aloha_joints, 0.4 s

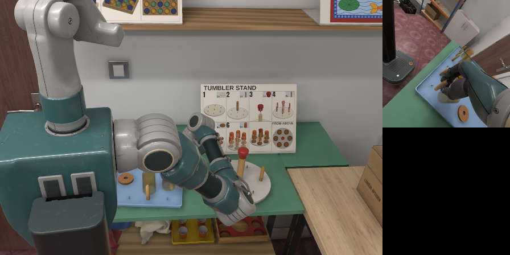R joints 6 39 -1 98 77 -98 -80, 402 -255 1009, -2 0 -100, -5 100 0, 3, tips 15 37 124, 25 59 126, 6 51 124, -10 41 57, -22 42 51. Torso joints 918. Base. Camera -535 -111 1867, 81 -18 -56, -19 -98 4
[0.107, 0.675, -0.024, 1.712, 1.343, -1.713, -1.392, 0.03, 0.015, 0.037, 0.124, 0.025, 0.059, 0.126, 0.006, 0.051, 0.124, -0.010, 0.041, 0.057, -0.022, 0.042, 0.051, 0.918, 0.000, 0.000, 0.000]

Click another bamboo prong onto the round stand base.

[0.196, 0.719, 0.112, 1.427, 1.354, -1.663, -1.354, 0.00, 0.016, 0.048, 0.120, 0.022, 0.049, 0.122, 0.006, 0.050, 0.124, -0.011, 0.042, 0.057, -0.021, 0.041, 0.052, 0.918, 0.000, 0.000, 0.000]
